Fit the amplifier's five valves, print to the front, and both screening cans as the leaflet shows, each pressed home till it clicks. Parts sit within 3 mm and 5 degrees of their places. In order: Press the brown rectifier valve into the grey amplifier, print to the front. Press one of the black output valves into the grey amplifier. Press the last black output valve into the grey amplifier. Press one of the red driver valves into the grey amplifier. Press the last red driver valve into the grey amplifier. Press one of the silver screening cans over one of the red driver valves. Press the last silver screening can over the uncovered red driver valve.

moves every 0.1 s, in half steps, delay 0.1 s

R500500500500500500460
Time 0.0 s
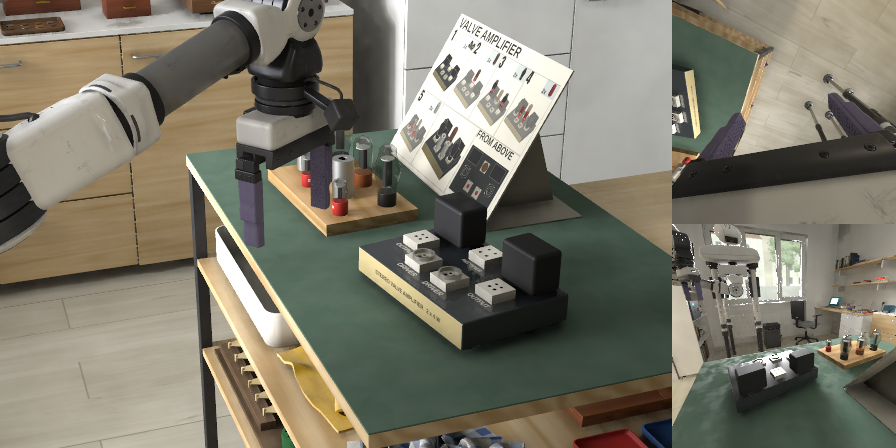C523 R486615523499600499445499416110e426580460

R502500501502490501500e496486502
R502502504502474504500e489466504
R502504507502454507500e495460509
R501506508504434511500
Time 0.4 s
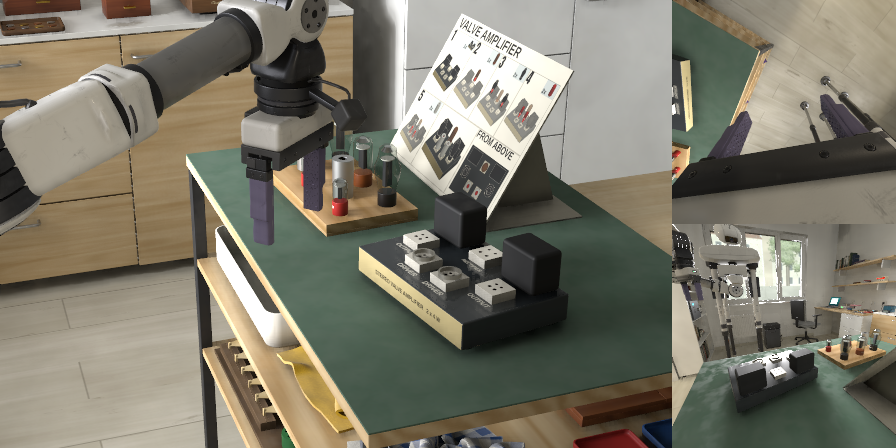C523 R486616523497600500461499408077e425575461

R502506510504420514500e521490516
R503508508503414515500e527490521
R503506508498412514500e532488525
R503506508495410515500e530482526
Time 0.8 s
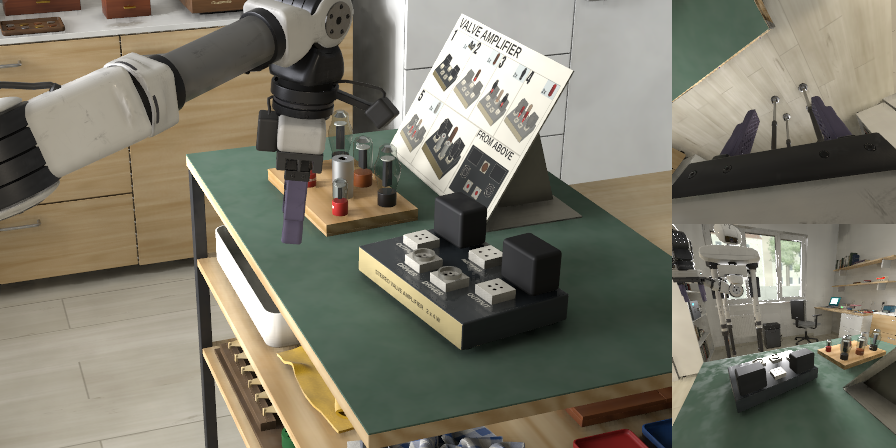C523 R487617525486599496520499402070e431573465

R505506507494410513500e532486527
R505506507492412512500e528480529
R506508505490412512500e522474530
R509506505488412511500
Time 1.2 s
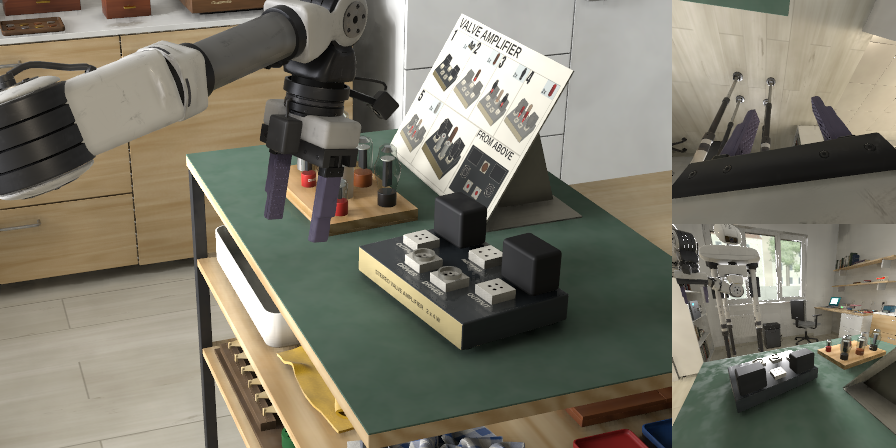C523 R488618526484597481575499433070e436569471

R509506505485412508500
R512506505485412505500
R513506506485412503500
R515506507485412503500
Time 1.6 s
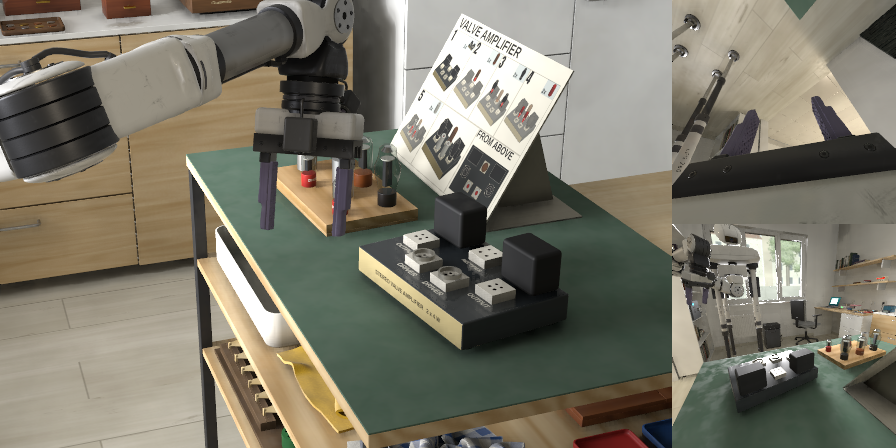C523 R490620527497593464600499491070e440569474

R515506507483412498500
R516506509485412495500
R516504512485412493500
R517504514487412491500
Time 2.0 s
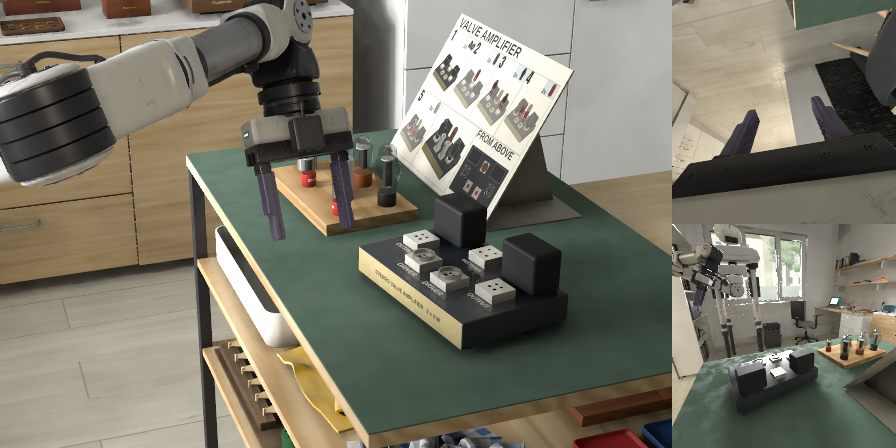C523 R493621529524589461585499552070e438569472

R518506516488412490500
R515506516489414488500
R512504513491428489500e459534459
R509502511495446490500e470550464
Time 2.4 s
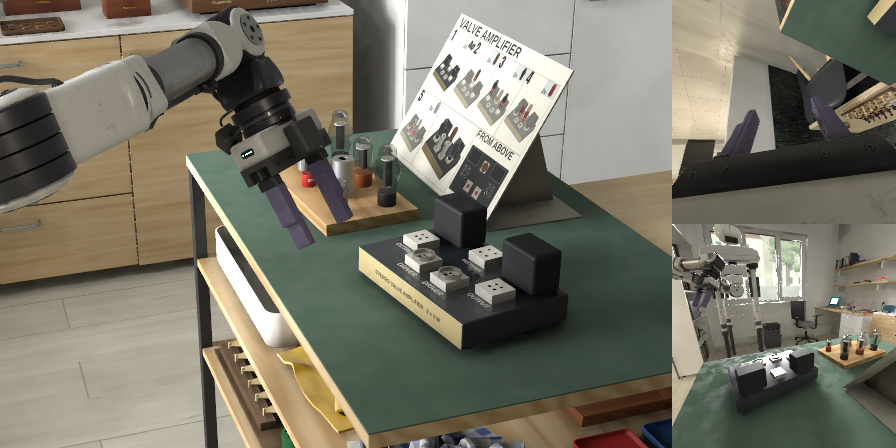C523 R496622533550583477541500591070e430574464

R506502508500466494500e483542477
hold
hold
hold
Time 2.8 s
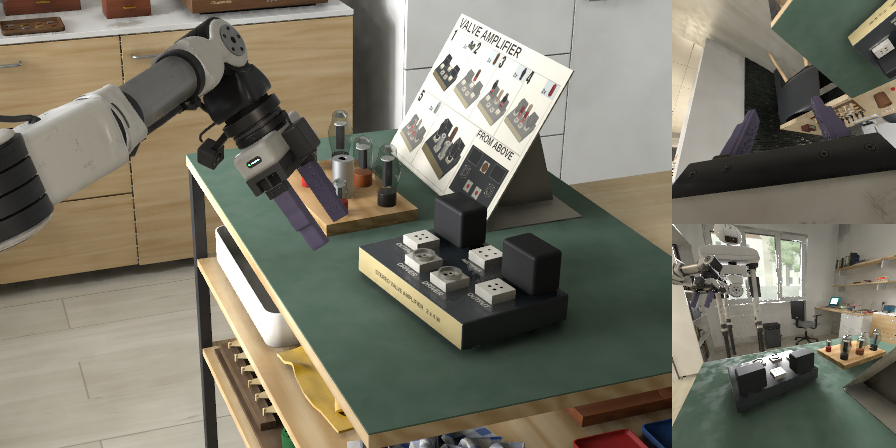C523 R497622534555582485527500596070e427579461

B501501500
R500500500 B502505500
B505511500
B507516500
B510521500
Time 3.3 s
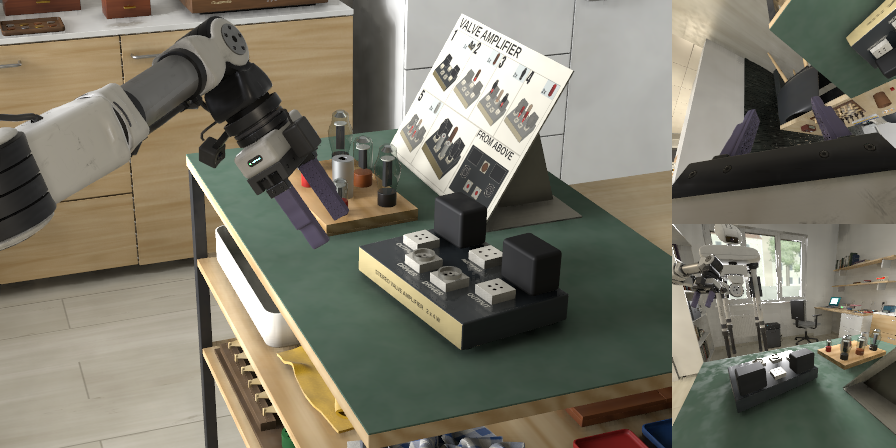C523 R498622537555582485527499596070e428579465

B512526500
B514530500
B515534500
B517537500
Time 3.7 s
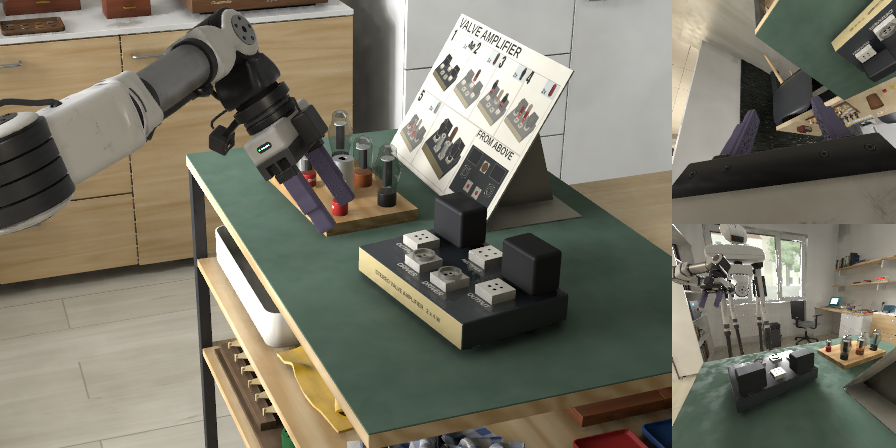C523 R500622549555582485527499596070e430579478

B518540500
B519542501
B520544501
B521545500
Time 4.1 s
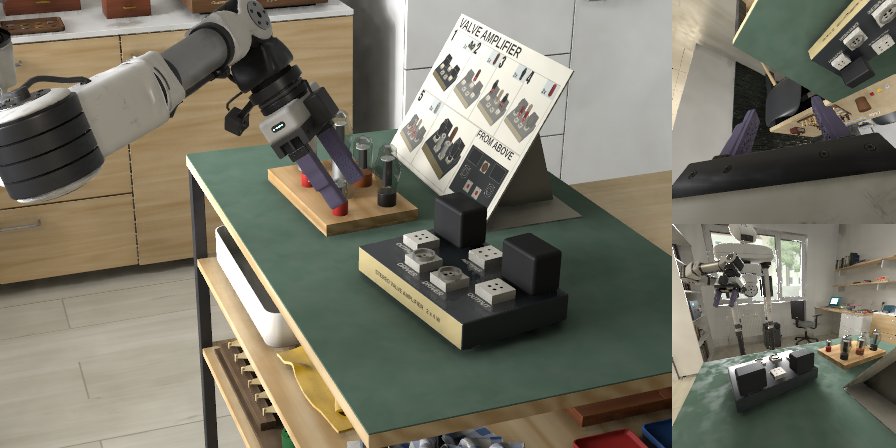C523 R503622567555582485527499596070e434579497

B521545500
B520544500
B519543500
B518541500
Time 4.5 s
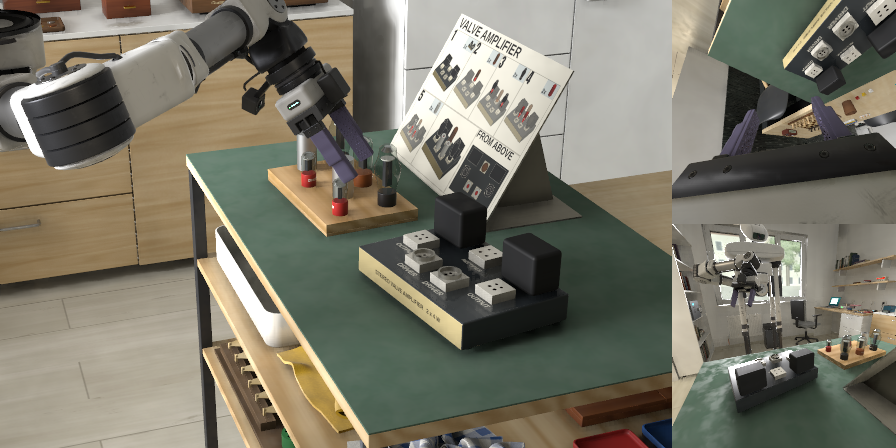C523 R507622588555582485527499596070e437579517

B518538500
B516535501
B515532500
B513528500
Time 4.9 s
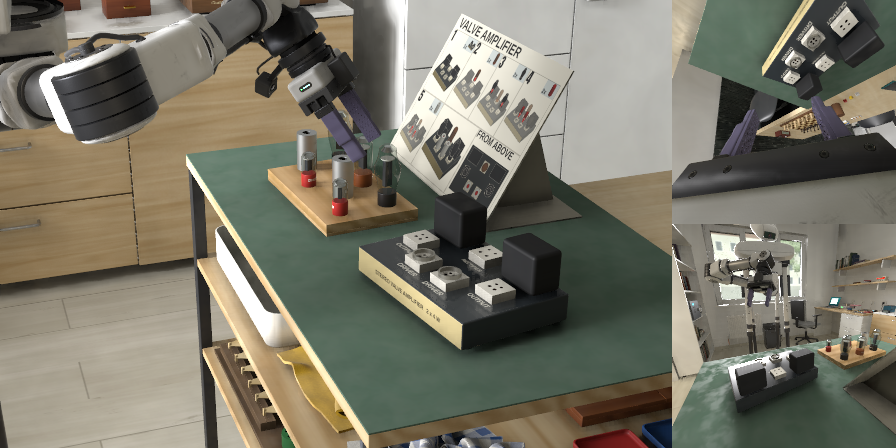C523 R510622605555582485527499596070e440579533

B511524500
B508519501
B506513500
B503508500
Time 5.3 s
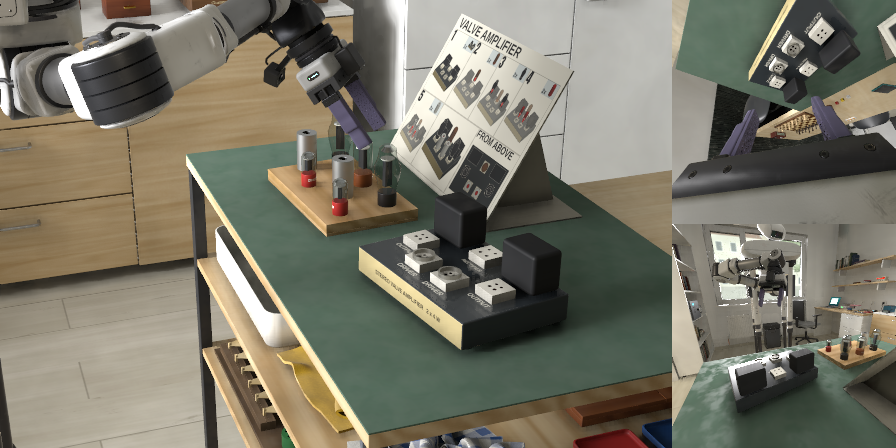C523 R511622615555582485527500596070e442579542

hold
hold
hold
hold
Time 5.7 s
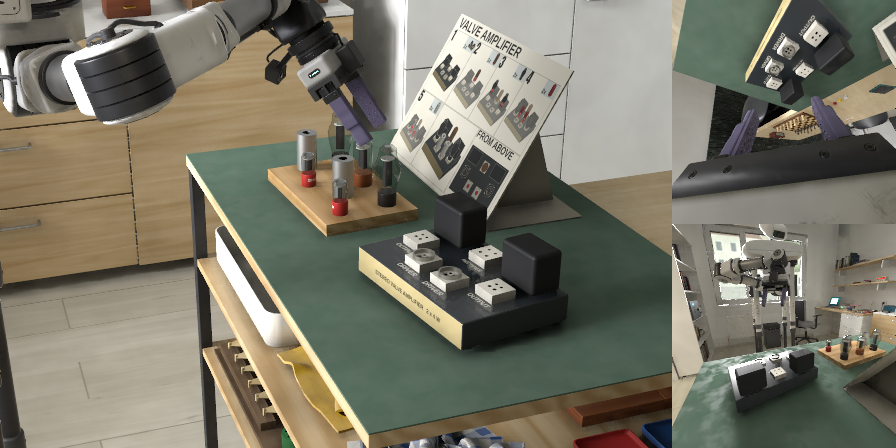C523 R511622616555582485527499596070e442579543

hold
hold
hold
R500496513502512504500
R498494533503528508500
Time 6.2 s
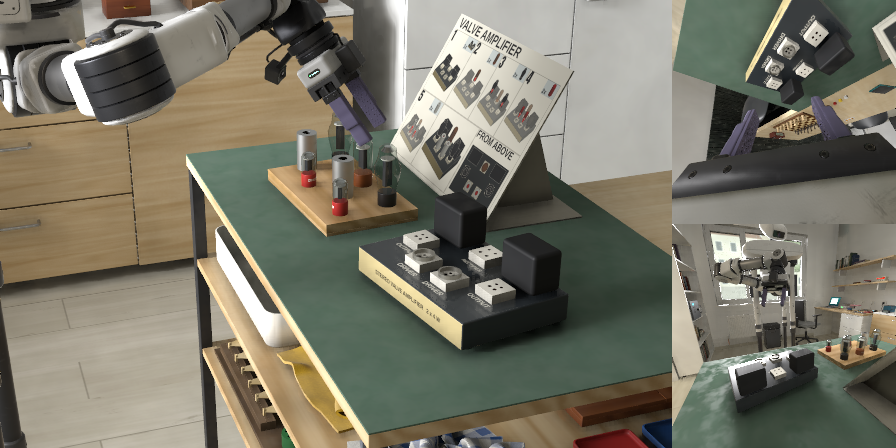C523 R511622616555582485528499596070e443579544

R496498565507546514500
R495504594510560516497
R494510617513568519500
R494514629516570519500
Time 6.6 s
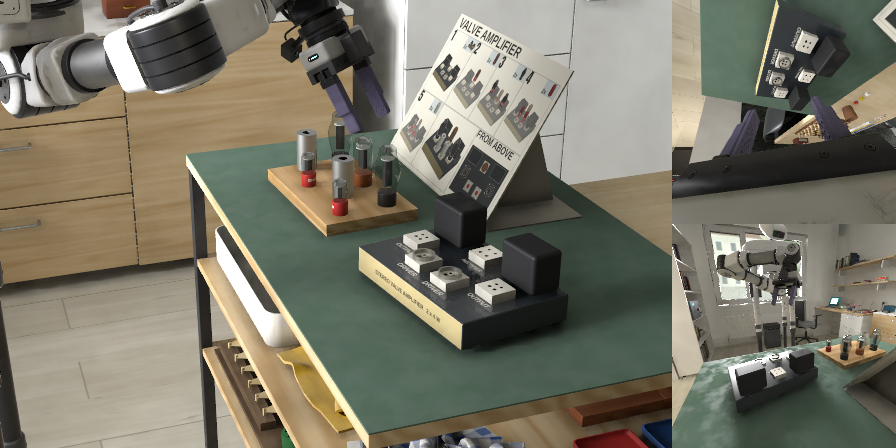C523 R511622631539588472560499580070e464572565

R494518635517570514500e579480637
R496522636519568511492e562488630
R496524636522566508500
R498528636523566507497
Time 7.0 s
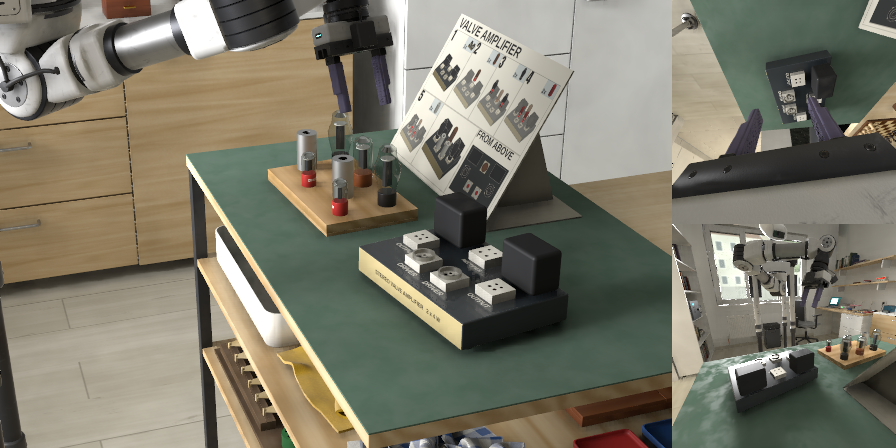C523 R509626659514594470591500541059e479571592

R498532636523566504500
R500536638523566501500
R501542636523568498500
R504548633524568497500
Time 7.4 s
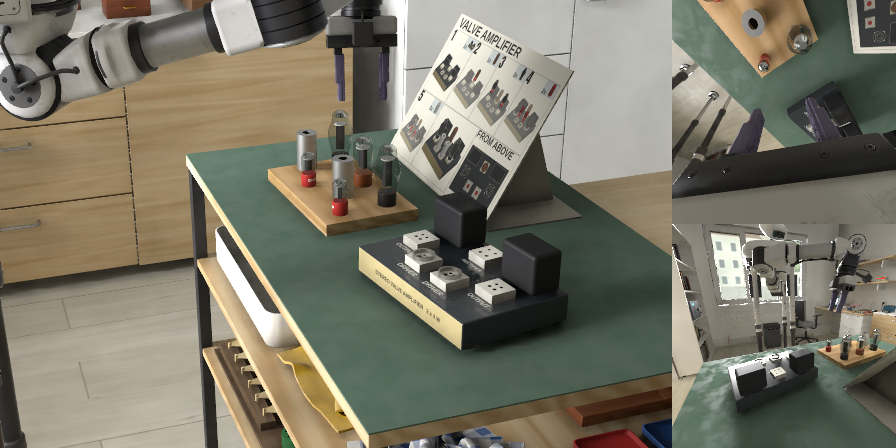C523 R509633688499598481600500494056e485578614

R505558623524566494500
R505566610522564493500
R505566576517550493500
R505556544511530494500
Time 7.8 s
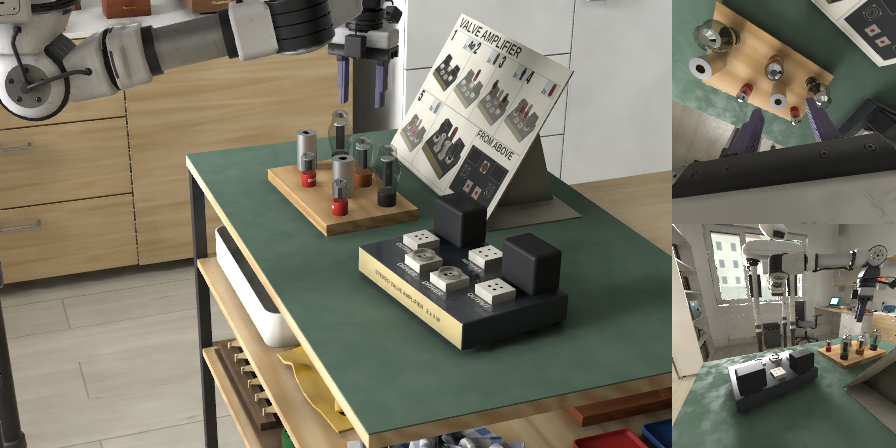C523 R509645712498600496586500450056e486586628

R505534515507514495500
R502512504
hold
hold
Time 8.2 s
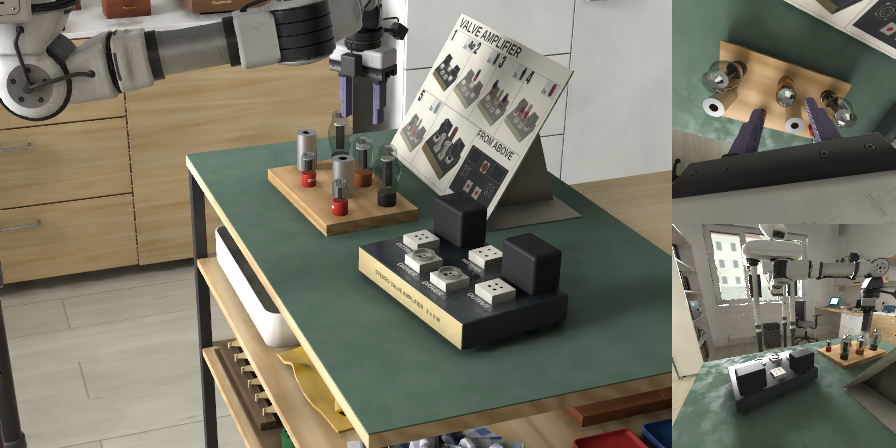C523 R509651716500600500581500442056e486588628

R503524497
R502548494
R502576494498500499500
R501586496
